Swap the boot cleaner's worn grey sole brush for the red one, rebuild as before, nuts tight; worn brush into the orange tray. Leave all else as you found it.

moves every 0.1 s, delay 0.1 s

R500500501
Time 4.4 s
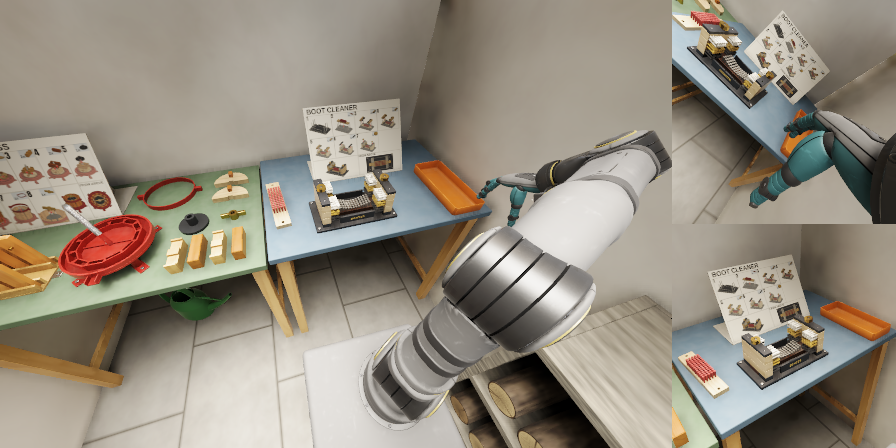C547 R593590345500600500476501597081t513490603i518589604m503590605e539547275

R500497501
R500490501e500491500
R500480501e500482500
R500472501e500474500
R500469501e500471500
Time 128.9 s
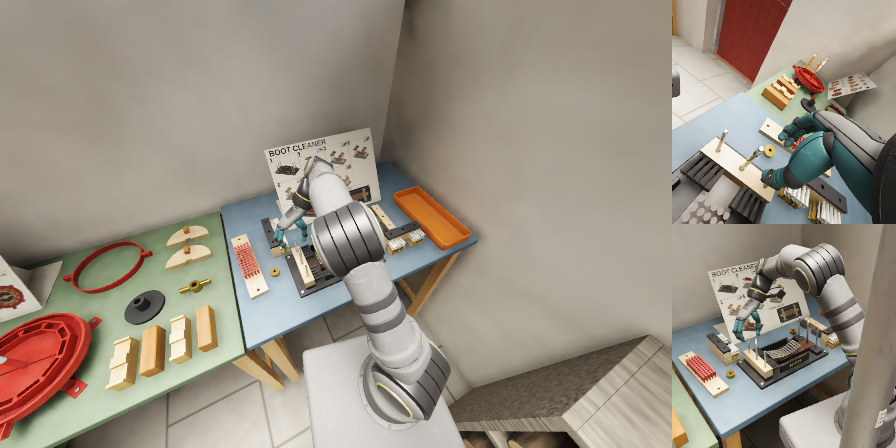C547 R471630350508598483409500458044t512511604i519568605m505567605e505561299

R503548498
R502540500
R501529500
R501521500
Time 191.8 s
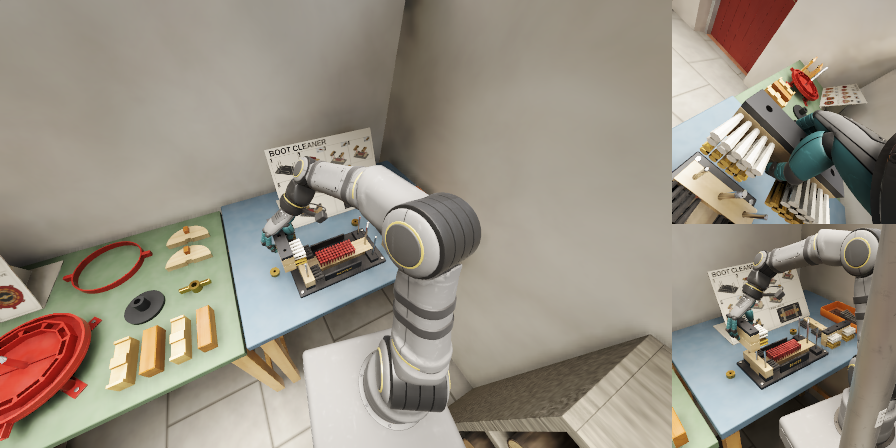C547 R464620341500600500410500457024t512521604i519557605m505558605e528552293

hold
R508498505
R517498509499500500500
R524499513
R527499514
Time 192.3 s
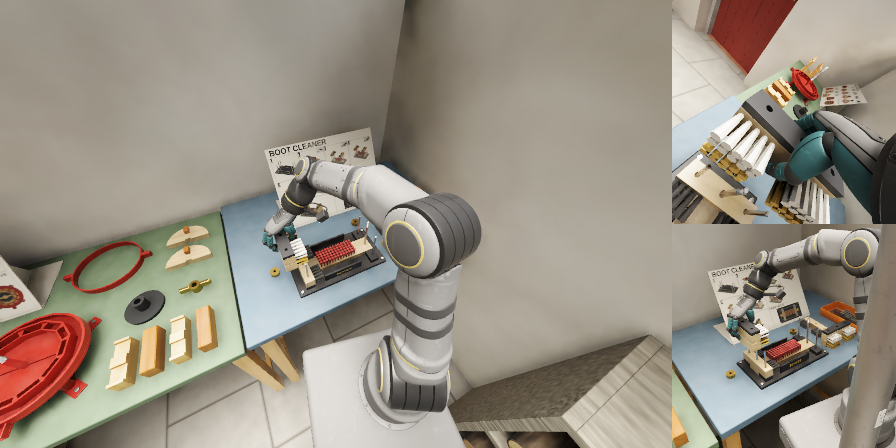C547 R465620342501600500410500457024t512521604i519557605m505558605e529552294

R523501512
R517503509499501499500
R510505505
R505506502
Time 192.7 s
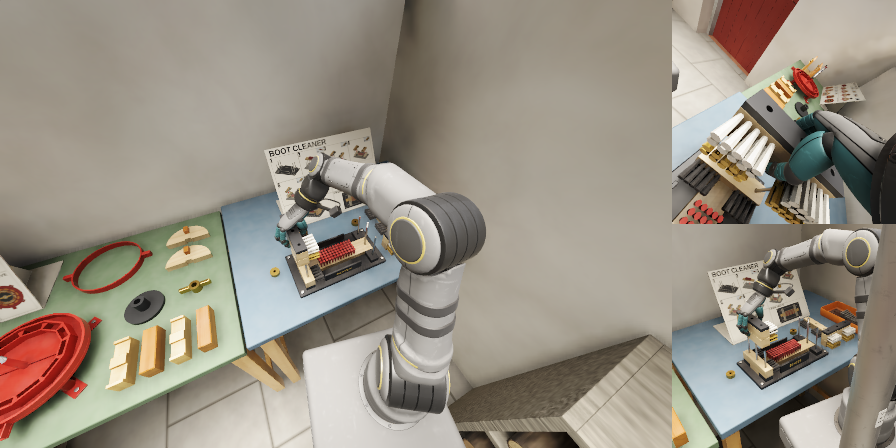C547 R472621346500600499410500457024t512521604i519557605m505558605e530552295

R502508501500500500500
R501510500
R501512500
R501512500
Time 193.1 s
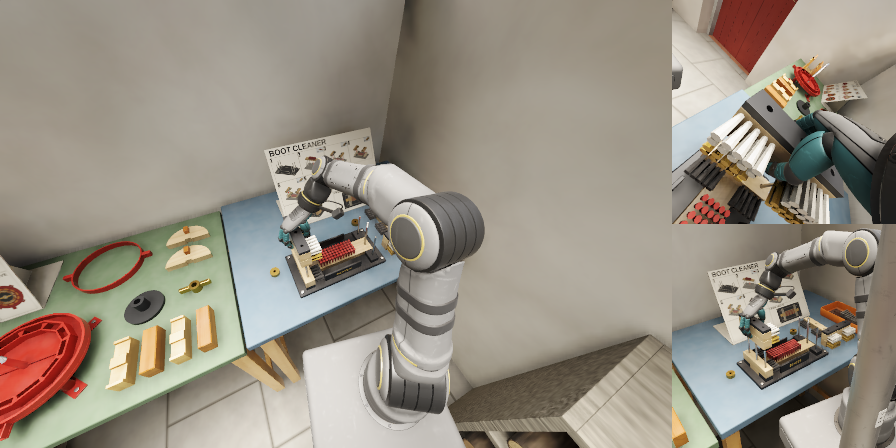C547 R473624347501600498409500458024t512521604i519557605m505558605e530553296

R501513500
R501512500
hold
R501504500
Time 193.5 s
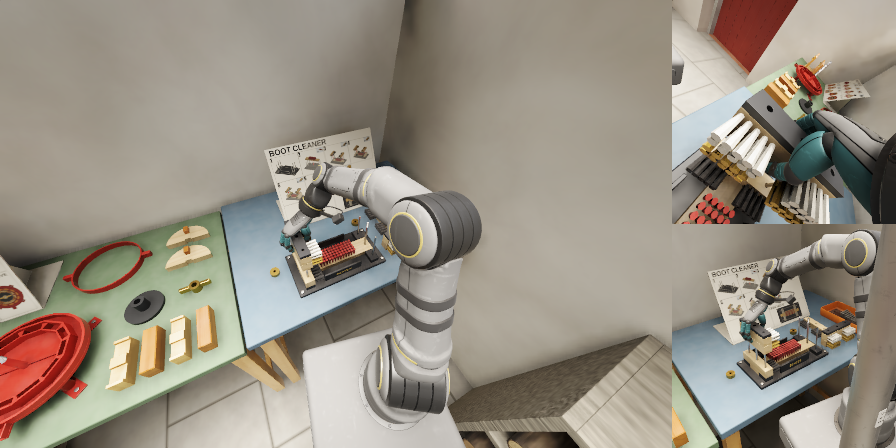C547 R473628346501600498409500458024t512521604i519557605m505558605e531553297

hold
hold
hold
hold
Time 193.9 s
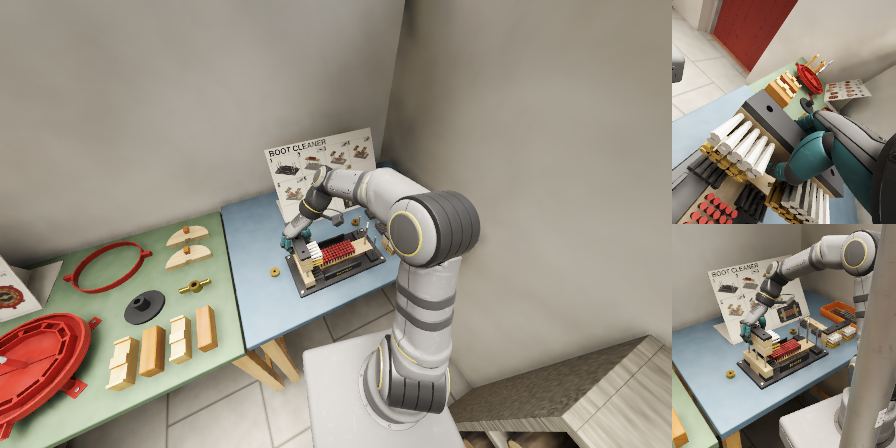C547 R473630346501600498409500458024t512521604i519557605m505558605e531554298

R500504501
R500510501
R500517500
R501520500
R501521500
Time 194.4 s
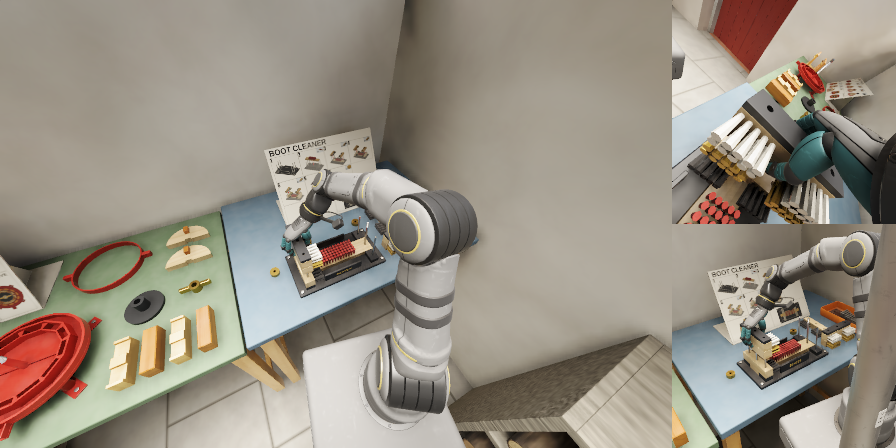C547 R473633347501600498409500458024t512521604i519557605m505558605e531554299

R501521500
R501520500
R501518500
R501516500
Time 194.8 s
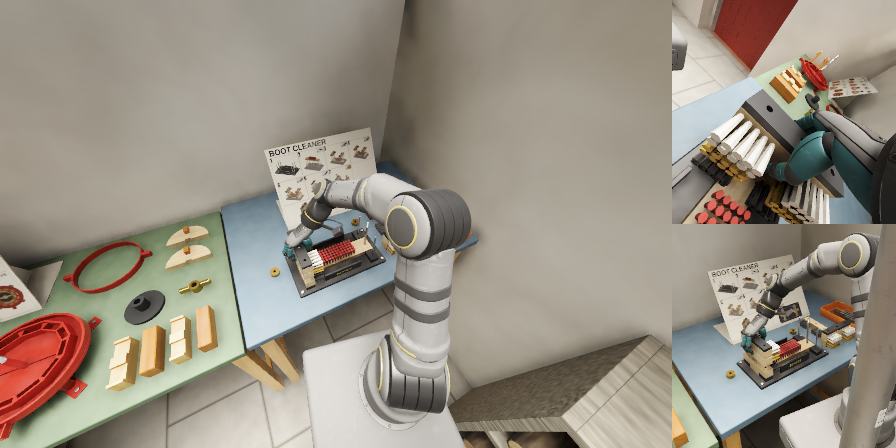C547 R473640347501600498410500457024t512521604i519557605m505558605e531556302

R500512500
R500507500
hold
hold
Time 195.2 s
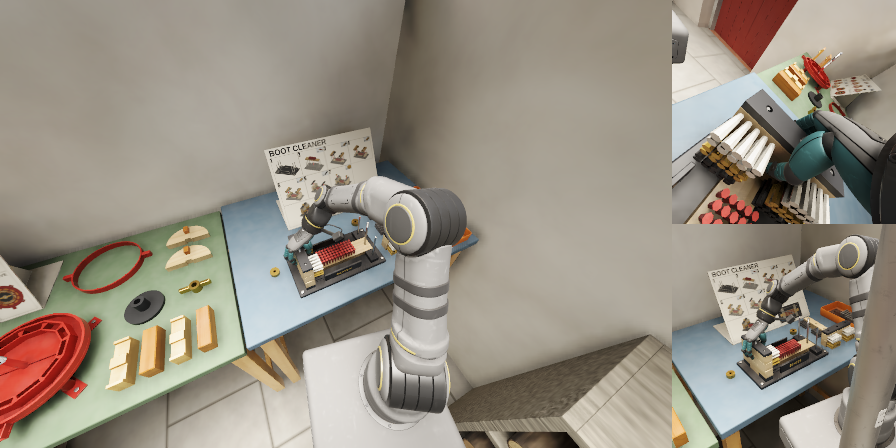C547 R473645347501600498409500458024t512521604i519557605m505558605e531557304

hold
R501501500t501514497i500492499m500494498
Rt501500500i500500501m500499500
Rt500499500i500501500m500501500
Rt500499500i499501499m500502500
Rt500499500i500502499m500502500
Rt500498500i500503500m500503500
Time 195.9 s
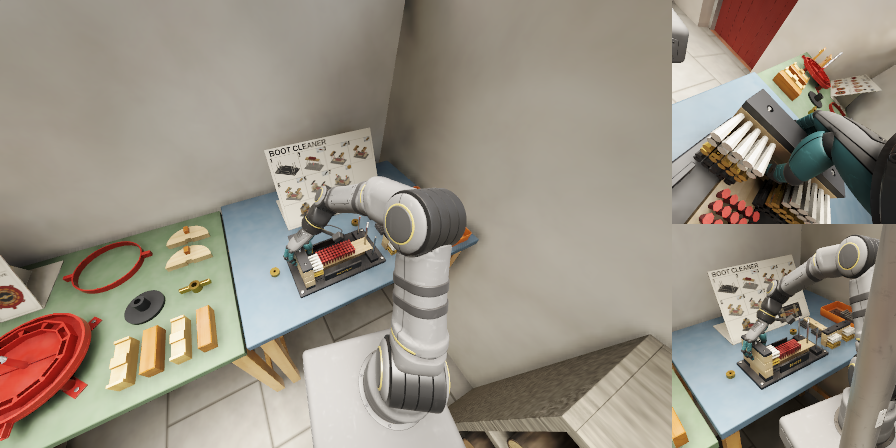C547 R473645347501600498409500458028t512518604i520559606m505559605e531557305

Rt500492500i500508500m500508500
hold
Rt501495500m500504500
Rm500501500
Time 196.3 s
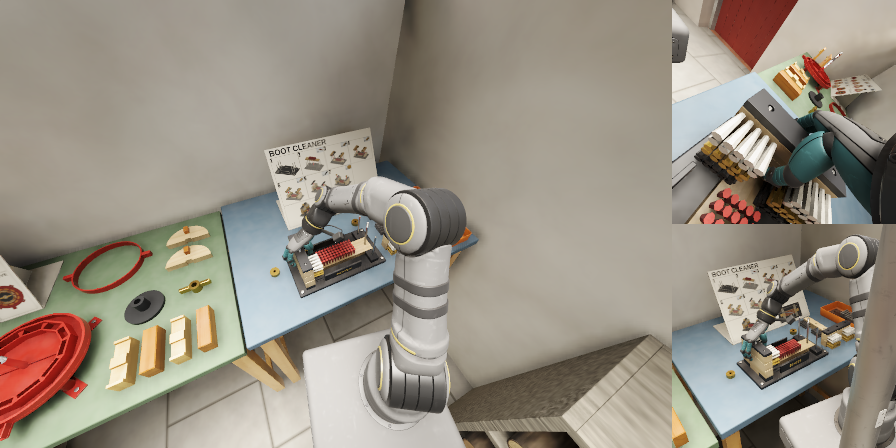C547 R473645347501600498409500458038t512514605i520565606m505565605e531558305

hold
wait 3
R500493500
R500483500
R500471500
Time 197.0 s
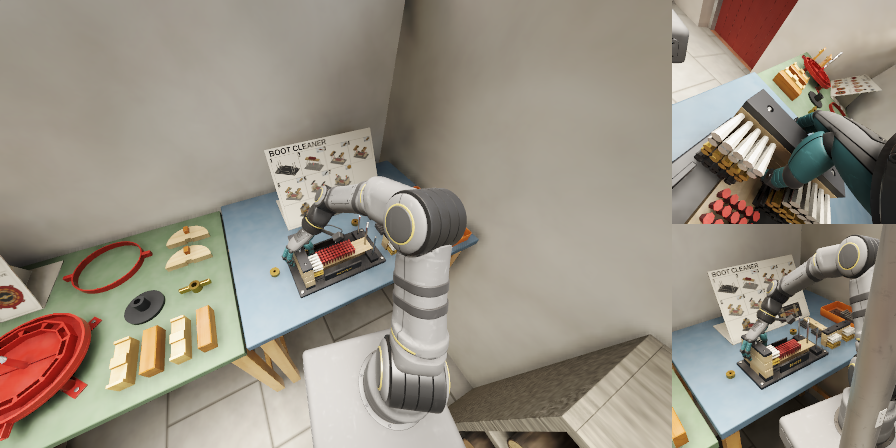C547 R473644346501600498409500458044t513511604i520568606m505567605e531557304

R501460500
R499453500
R496449500
R491455500500507500500t500499500i500501500m500501500
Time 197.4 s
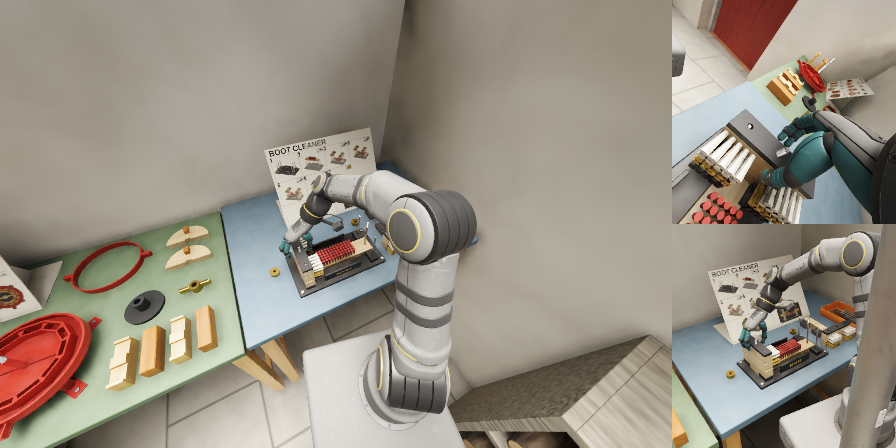C547 R473632347501600499409500458044t513511604i520568606m505567605e531555300

R487467499500519500500
R483481499500534500500
R480493499500545500500
R479501499500552500500
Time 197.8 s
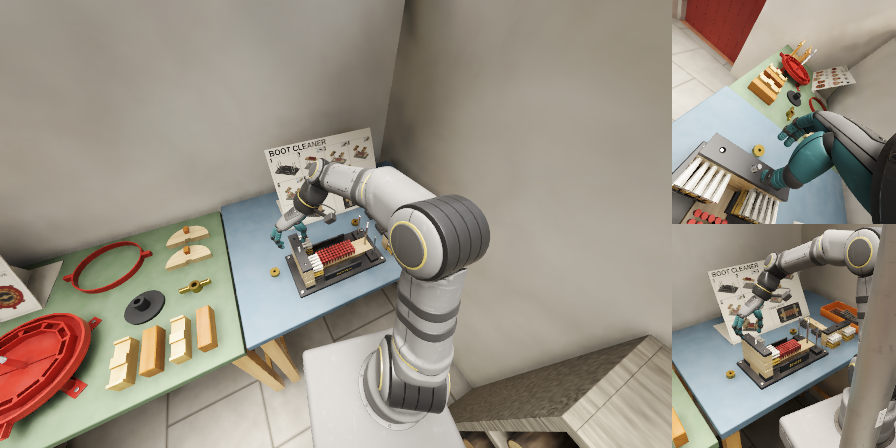C547 R469622346501600499403501478046t513510604i520568605m505568605e530551292

R477508499500555500500
R477512499501554500500
R478514499501551500500
R480514499501548500500
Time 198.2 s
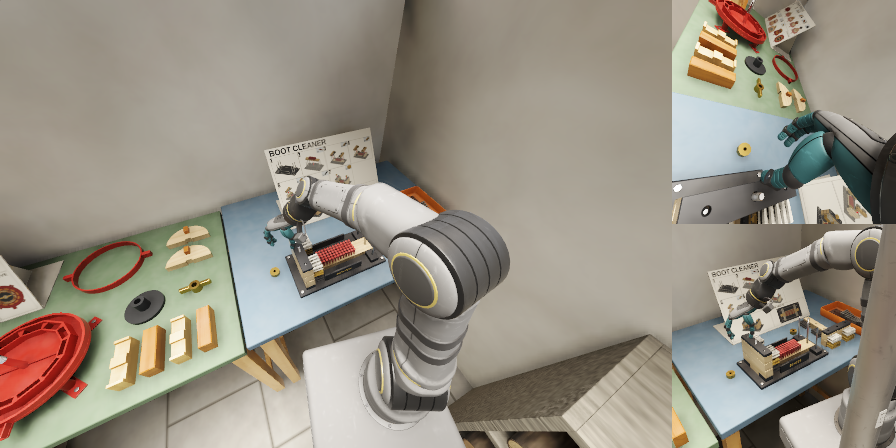C547 R462625346501600498406502534046t513510604i520568605m505568605e527548281

R482514499501543501500
R483514499502539501500
R484513499502536501500
R484518499502533501500
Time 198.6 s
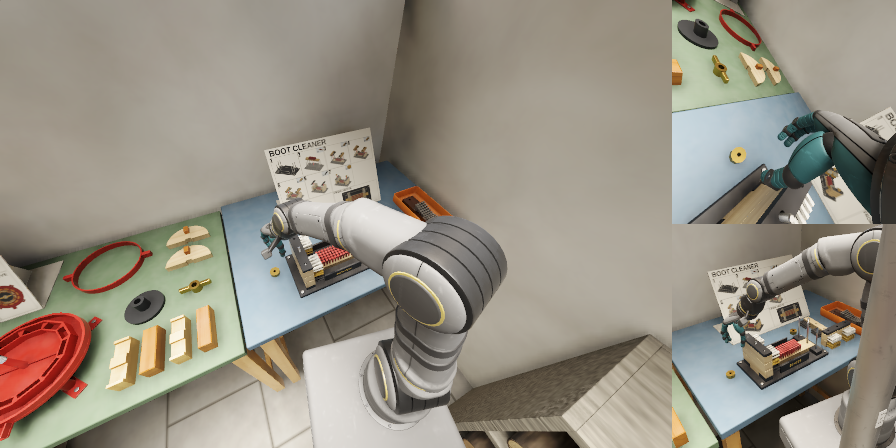C547 R457630345501600498431502572046t513510604i520568605m505568605e526548278

R484524500502529501500
R486534501501521501500
R489541501501513501500
R493541501
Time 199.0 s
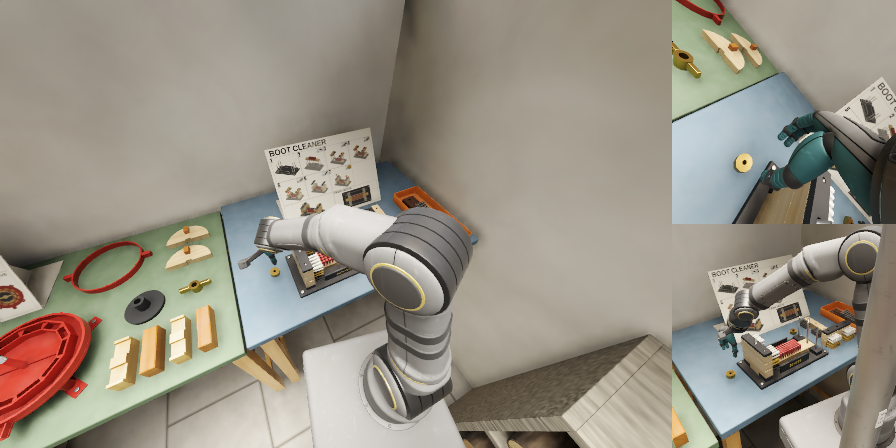C547 R452637345501600499454501589046t513510604i520568605m505568605e521549283

R497536500
R499525500
hold
hold
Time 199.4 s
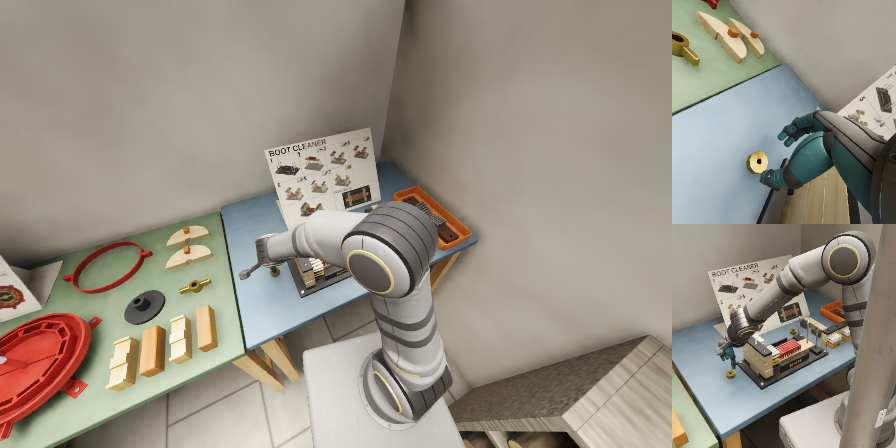C547 R450648345500600499457500590046t513510604i520568605m505568605e516552288

hold
hold
hold
R501507501
R500515501
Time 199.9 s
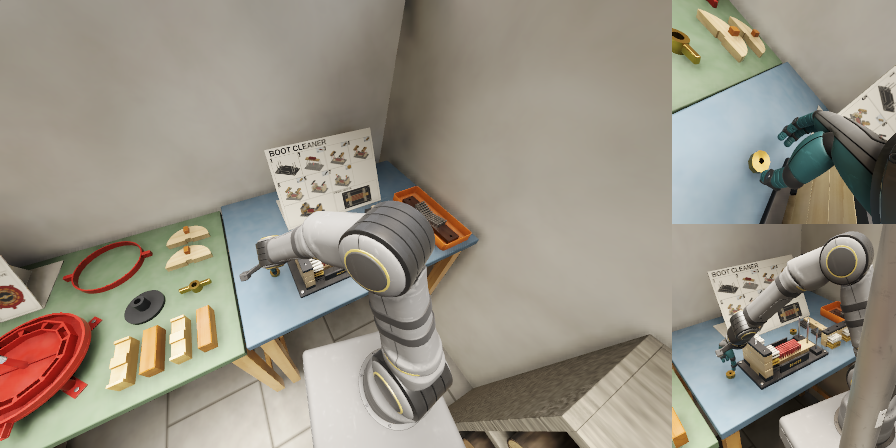C547 R450649345500600500457500590046t513510604i520568605m505568605e515552289

R500524500
R500527500t500503500i500497500m500497500
R501525500t500505500i500495500m500495500
R501520500t500505500m500495500
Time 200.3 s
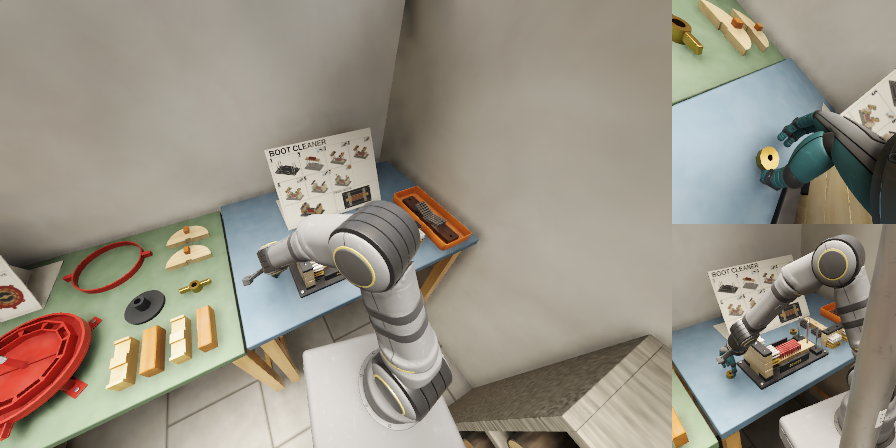C547 R450655345500600500457500590045t513510604i519568606m505568605e512554291

R501513500t500505500i500495500m500495500
Rt500504500i500495500m500495500
Rt500504500i500495500m500495500
Rt500504500i501494500m500495500
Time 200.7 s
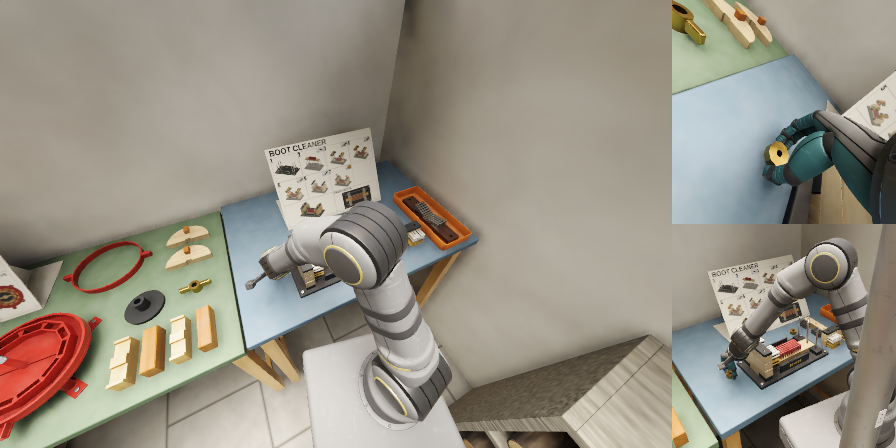C547 R450660345500600500457500590031t513517605i519561606m505560605e509556293

Rt500504500i501494500m500495500
Rt500499500i500499500m500495500
Rt500507499i499497499m500498499
Rt501515497i499494498m500496498
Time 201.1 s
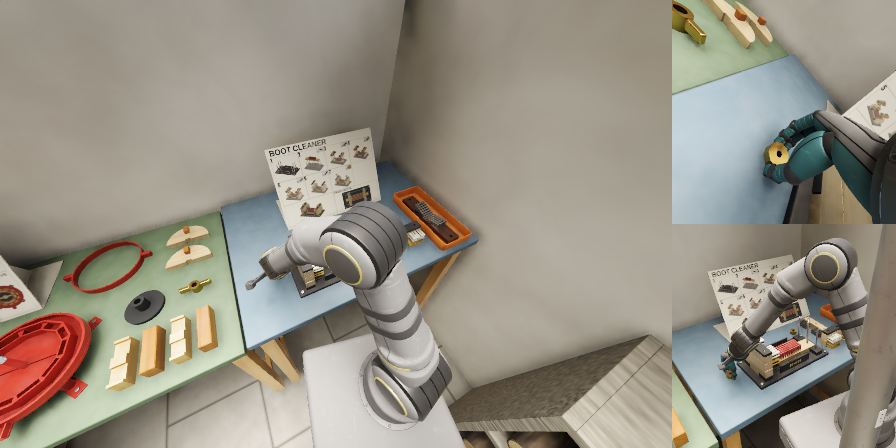C547 R450660345500600500457500590027t513517605i520557606m505556606e509556293

Rt502521494i499491497m500493496
hold
R500498501t502519494i498489497m500491497
R500488501i498488497
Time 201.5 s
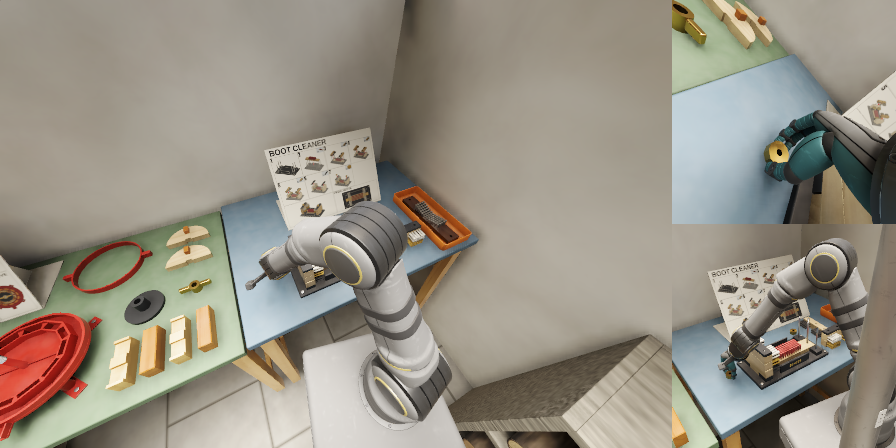C547 R450660345500600500457500590023t513521604i520557605m505556605e509556293

R500476501
R501462500
R502452500
R504446497
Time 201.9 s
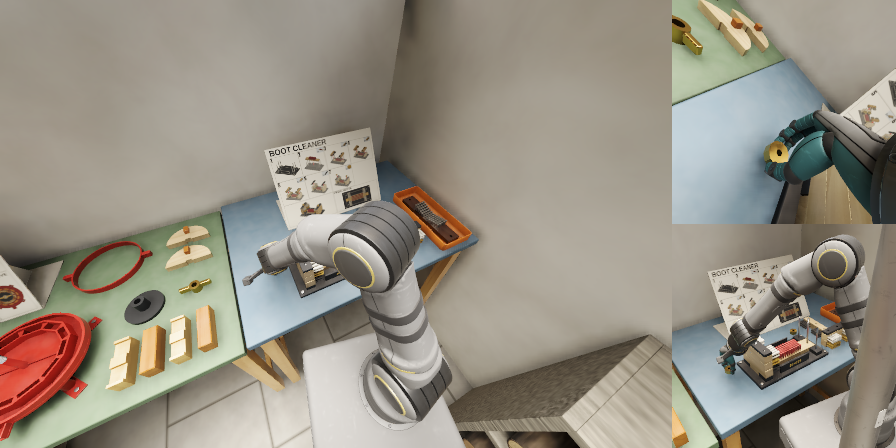C547 R450655345500600500457500590023t513521604i520557605m506556605e512554291

R506445494500498500500
R511451489499491500500
R516459485499482500500
R520465482499475500500
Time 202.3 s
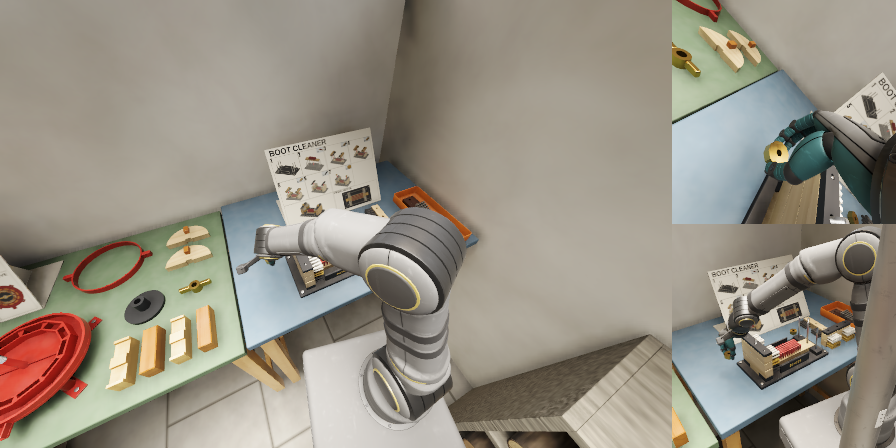C547 R452637343500600500454500589023t513521604i520557605m506556605e520549283

R523472482500470500500
R524477482501469500500
R524480482501468501500
R524481484500465501500
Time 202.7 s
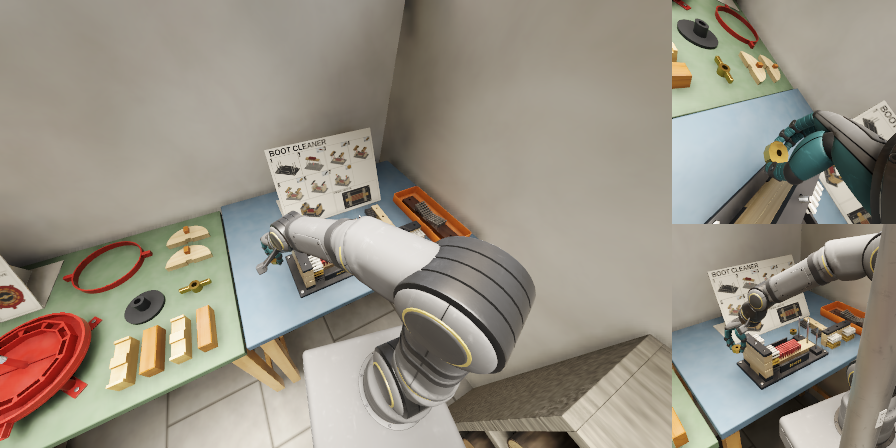C547 R459629337501600499430501571023t513521604i520557605m506556605e527547271

R524482488500457501500
R522483495500449502500
R518485502500442502500
R515488508500439502500
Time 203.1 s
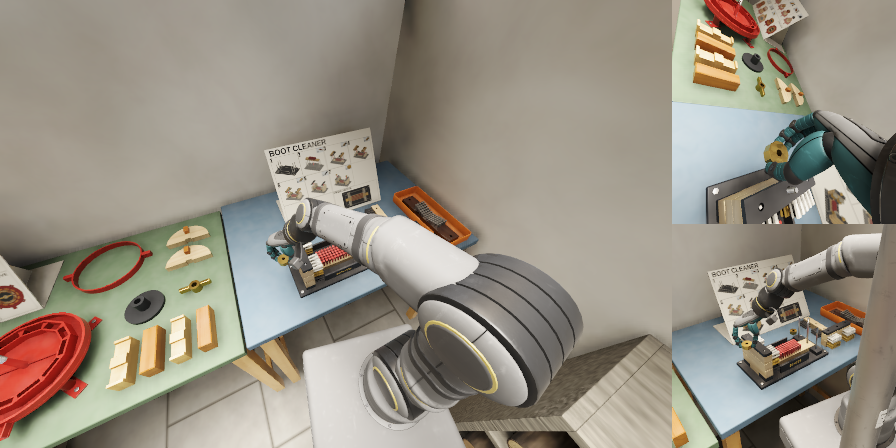C547 R466624333501600500406501534023t513521604i520557605m506556605e531547267

R513491514500438501500
R512493518500439501500
R511494521499439500500
R510495522499439500500
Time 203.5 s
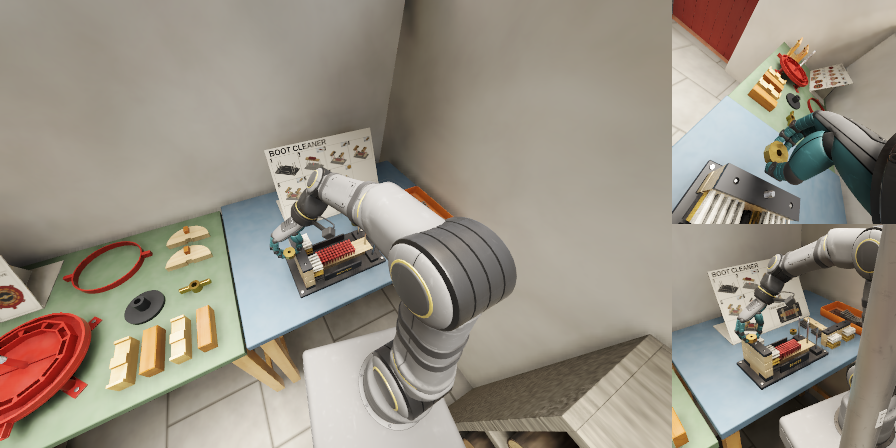C547 R470621336500600501403501478023t513521604i520557605m506556605e527548279

R509496522499439500500
R508497521500442500500
R508500519500452500500
R507501515500464500500
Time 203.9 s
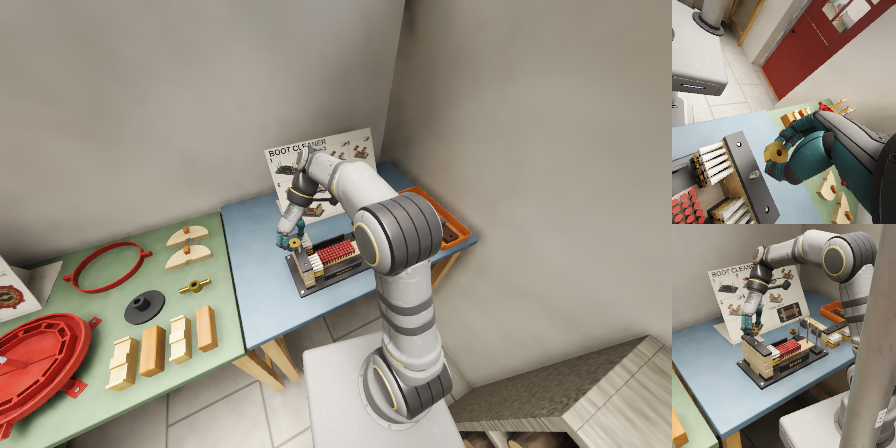C547 R472619343500600500441500419023t513521604i520557605m506556605e519554296

R504502510499478500500
hold
R501500502500496500500
hold
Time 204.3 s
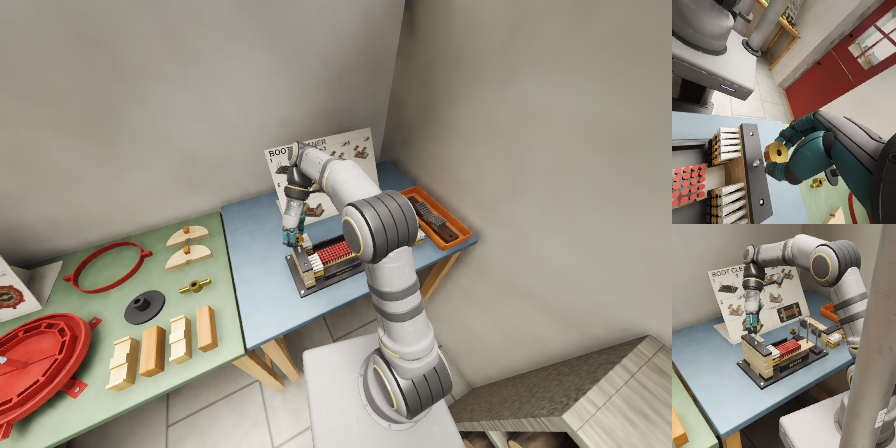C547 R474619346500600500463500407023t513521604i520557605m506556605e515559303

hold
hold
hold
R500506501500500499500
R500512501499500498500
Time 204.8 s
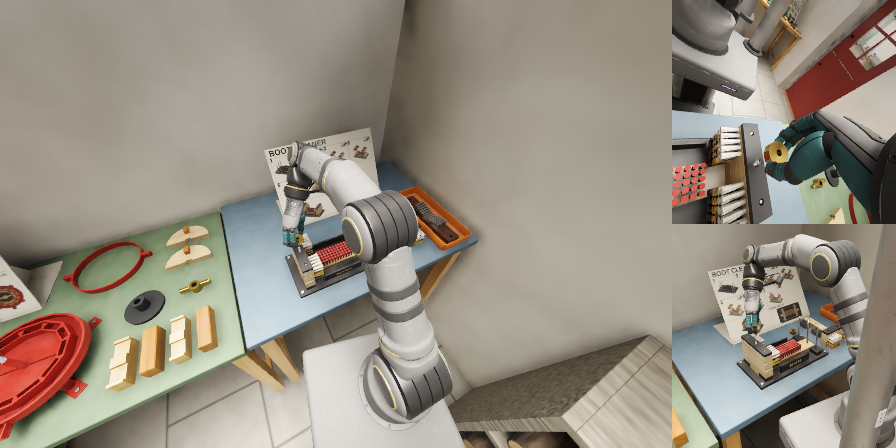C547 R474619346500600500464500407023t513521604i520557605m506556605e515559304

R500515501
R500513501
R501510500
R501509500
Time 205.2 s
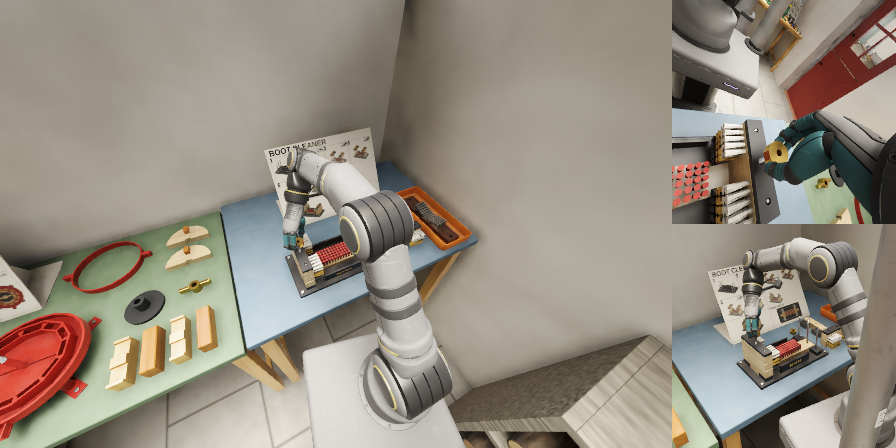C547 R474624347502600499464500407023t513521604i520557605m506556605e515560305

R501508500
R501508500
R500509500
R501509500
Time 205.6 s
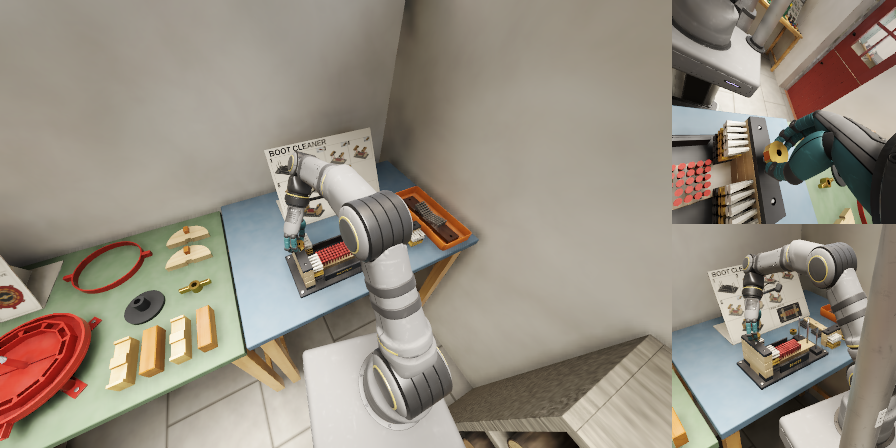C547 R474626346502600499464500407023t513521604i520557605m506556605e514561305

hold
hold
R501501501
hold
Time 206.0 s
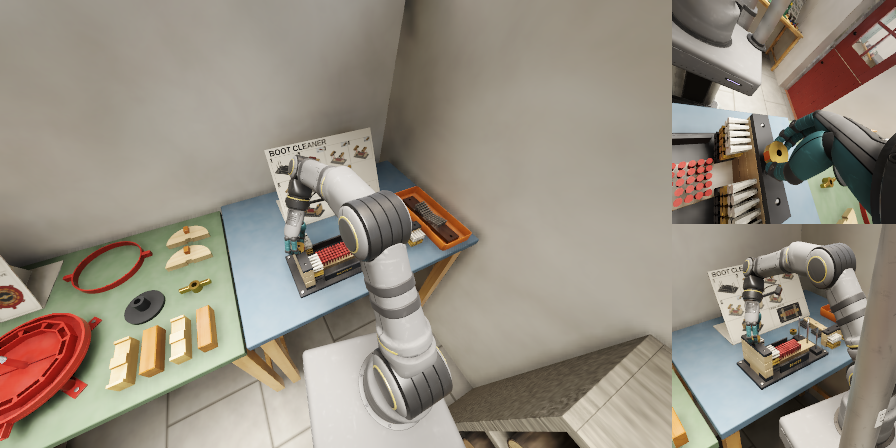C547 R474629347502600499464500407023t513521604i520557606m506556605e514561306

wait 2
R501500500501477500500
R501500500501454500500e481515509
R501500499501435500500t503519495
R502500499500431499500
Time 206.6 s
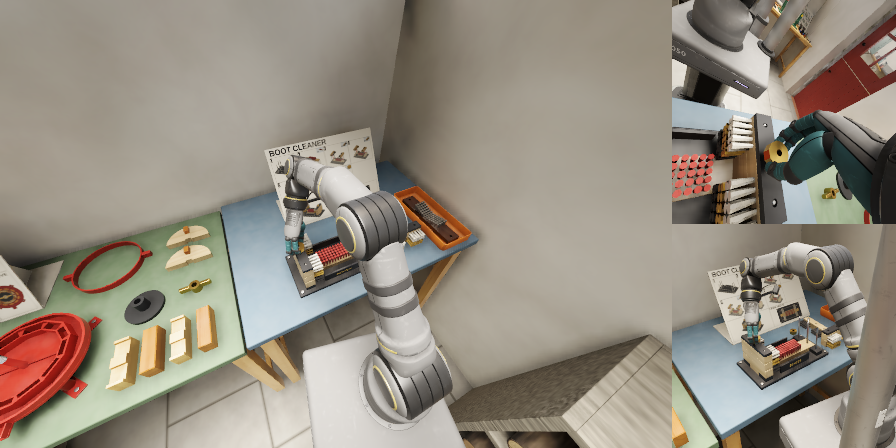C547 R473629346502600500480501402023t514521604i520557606m505555605e512563307

R503500500500447499500
R504499501499471499500t494519494i499486496m500496498
R505499502500507499500t490519494m500498499
R505499503500538499500t488518495
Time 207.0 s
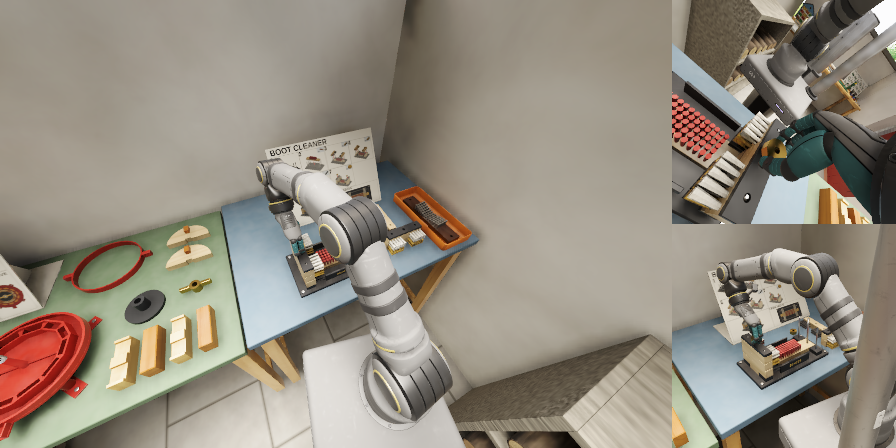C547 R473629346502600501538501407021t523521604i520558606m504551604e507566308

R504499503500559500500t487518494
R504499503500570500500
R502499502499574500500t494518494i498486496m502494498
R501499502499576500500e524472472
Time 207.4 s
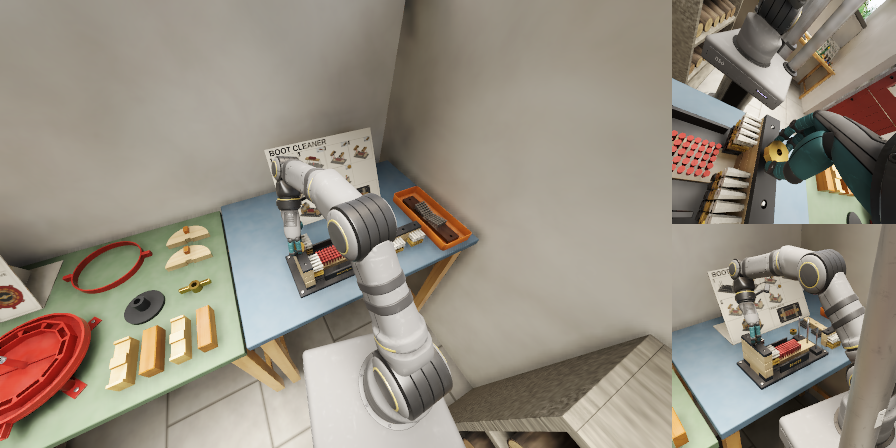C547 R473629346502600501492501400023t512521604i521558606m504555605e511564308

R501499502499577501500t503517495i498488496m501491497
R501499503500577501500t506517496i498489497
R502499503500577501500
R503499502499577500500t507518495
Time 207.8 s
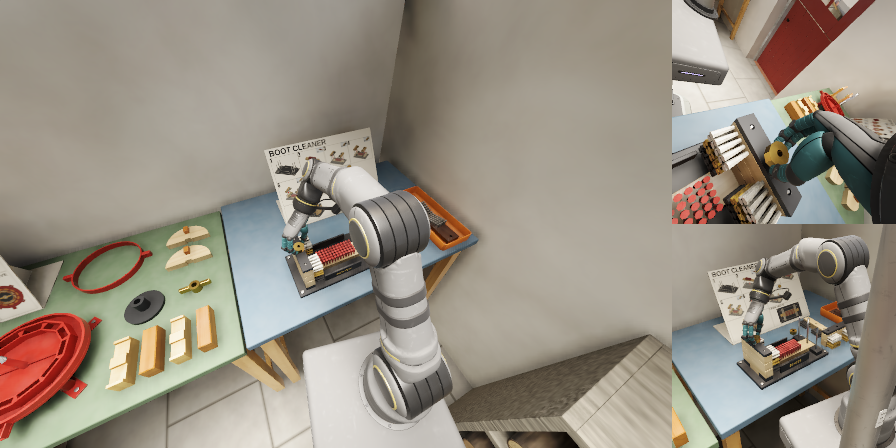C547 R473629346502600499423501436022t507522604i521556605m506556605e518555298

R503499501499577501500
R503499501499575501500
R503499500500570501500
R503500500500564500500
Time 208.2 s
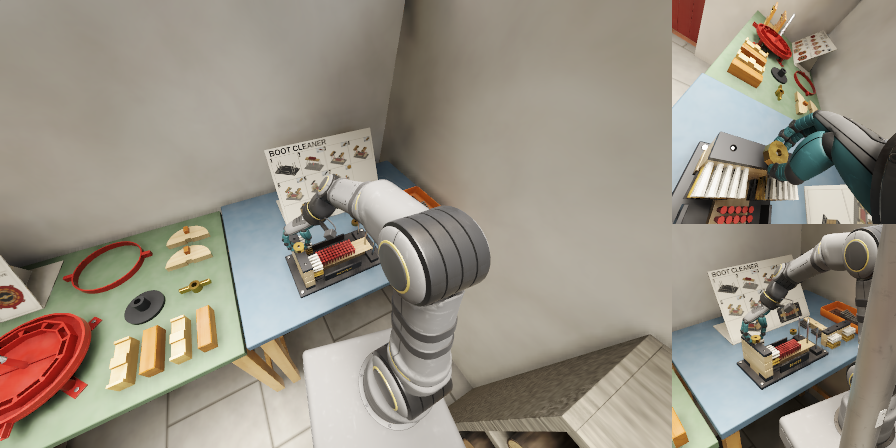C547 R474629347501600498401501512022t510521604i521556606m506555605e526548282

R503500499500558500500t506518495i498488496m499492497
R502500499500552500500
R501500499501547501500
R500500499501545501500
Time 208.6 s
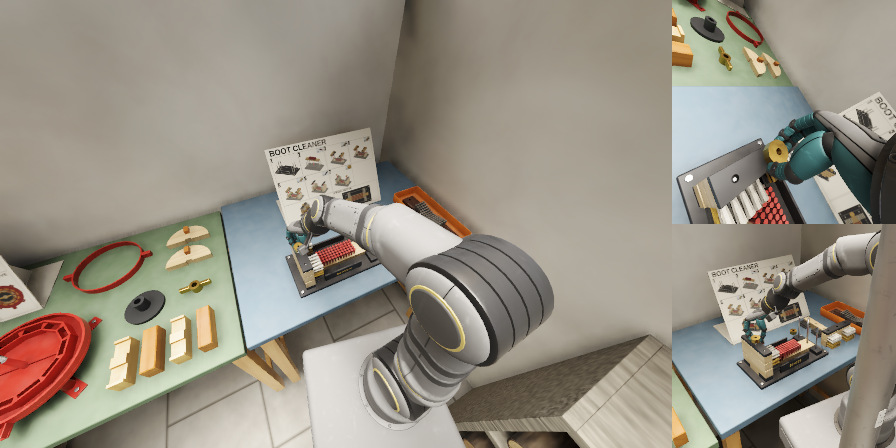C547 R474629347500600497428502570022t511522604i521557606m506555605e530547271

R500500499501545500500
R500500499500547500500
R500500499501549499500t506517495i497486496
R500500499501556499500
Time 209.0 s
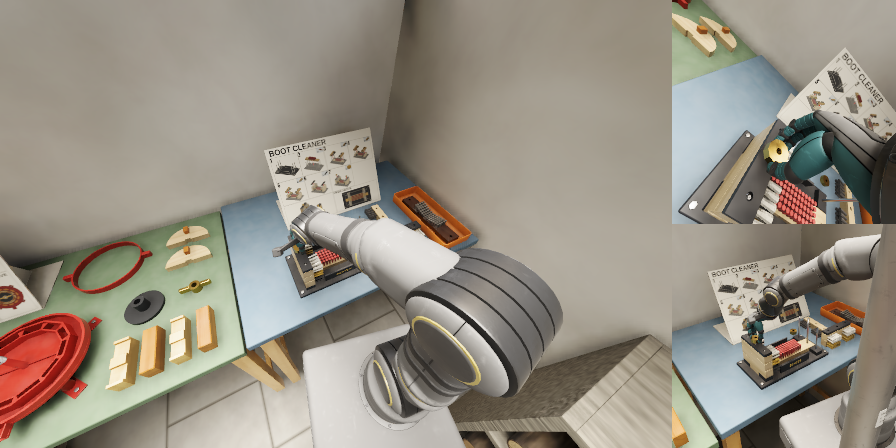C547 R474629346498600497469502595022t511522604i521557606m505555605e528547267

R500500500501564498500
R499500500502571498500
R499500500502574498500
R499500500502576498500
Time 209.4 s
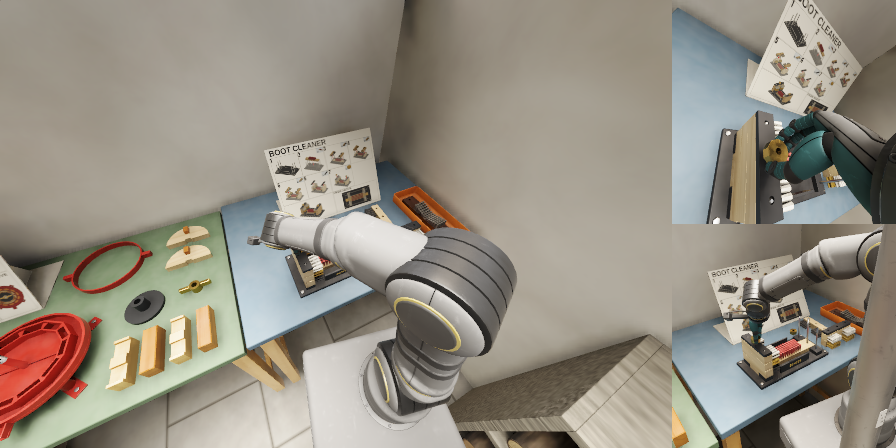C547 R474629346497600498531502595022t513522604i521557606m505555605e525547276

R499500500501576498500
R499500501500576498500
R499500501499576498500e471534551
R499500501499576498500e472533541
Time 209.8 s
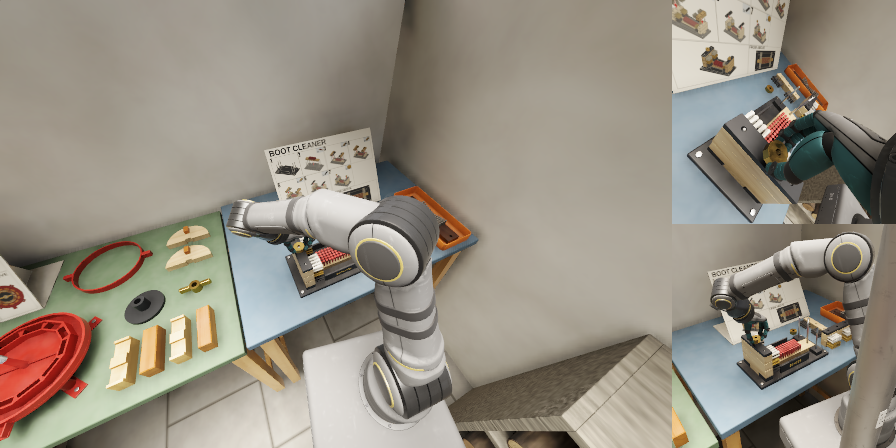C547 R474629346497600502590502544022t512521604i521557605m505554605e516554294

R499500502499575498500t505516496i498489497m500495498e471530529
R499500502499567498500t502507499i499495499m500498499e473523517
R500500502499556498500t500499500i500501500m500501500e473517505
R501501502499547499500m500501500e469513493
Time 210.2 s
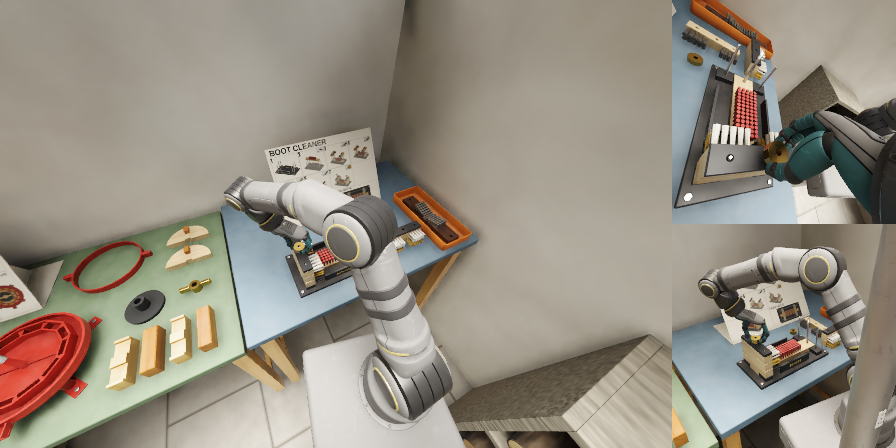C547 R474629346500600503595501467023t512520604i521557606m505555605e508562304

R500500502499541499500t501499500i500502500m500502500e465512485
R499498502500529500500t501499500i500503500m500502500e470509485
R499496502501517500500t502498500i500505500m500505500
Rt502495500i500507500m500509500
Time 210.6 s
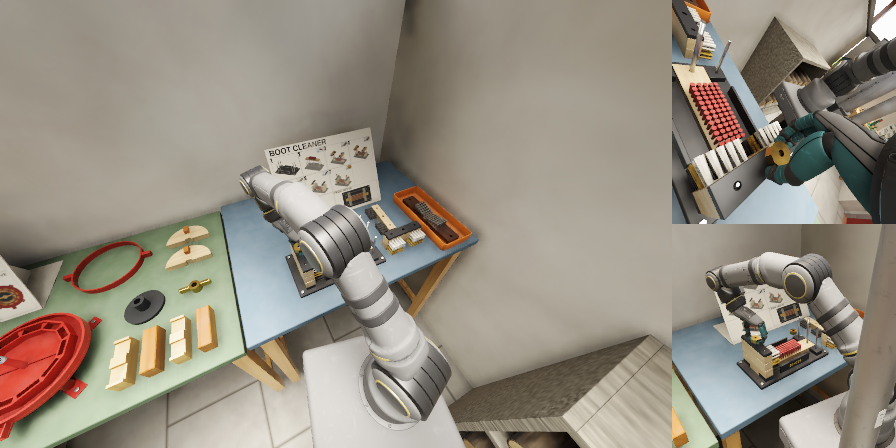C547 R474630346502600501570499428029t511517605i521559606m505557605e499566302

Rt501496500i499505500m500508500
R501499500t500498500m500504500
hold
R501500500500498500500m500499500
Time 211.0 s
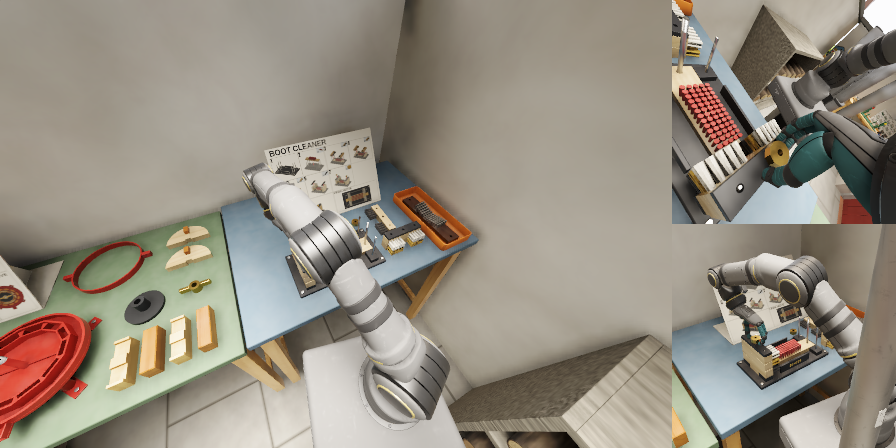C547 R474629346502600502565500424040t512513605i520565606m505566605e497567300

R501500500500480501500
R501500500499458501500
R501500500499439501500
R501499500499430500500
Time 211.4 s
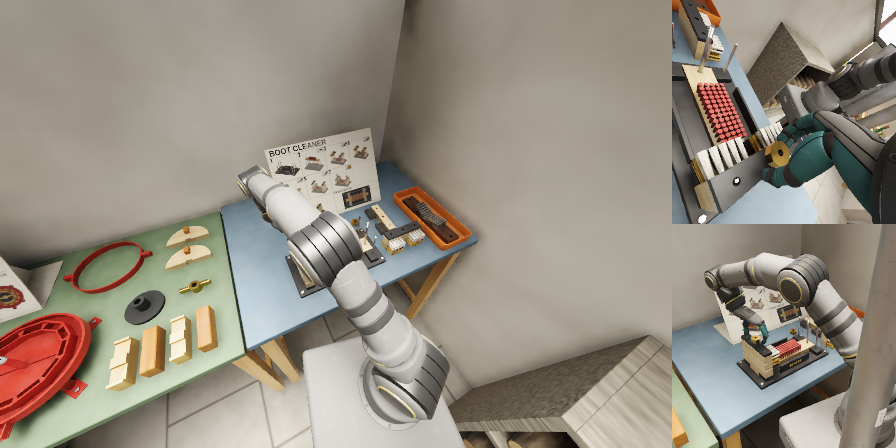C547 R474629346501600502581501441039t512513605i520565606m505565605e497566298

R501499500499426500500
R501498500499424500500
R501499501499424499500
R501499500500424499500
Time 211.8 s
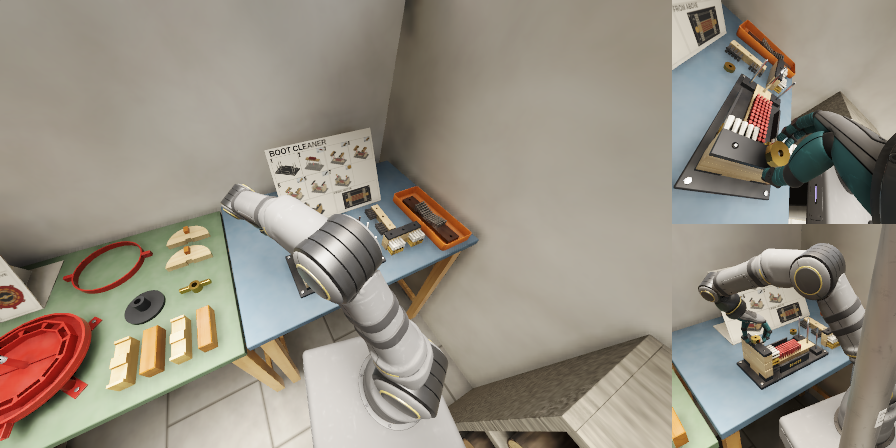C547 R474629346499600500599501514039t512513605i520565606m505565605e501558289

R501499500501424500500
R501499500501424500500
R501499500500424500500
R500500499500424500500
